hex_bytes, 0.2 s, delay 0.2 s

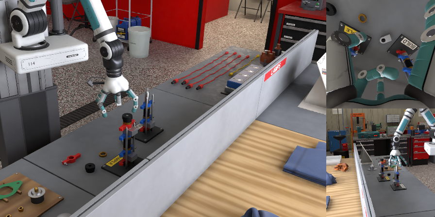R -144 674 1330, 9 100 2, 82 -9 56, 139, tips 0 -59 147, 108 -35 132, 67 92 132, -35 48 147, 20 6 93. Camera 1670, 2 44 90, 100 -5 0

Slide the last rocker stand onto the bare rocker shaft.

7F58A0A0F8438817B01EE800800800800800800800800800800800800800800800
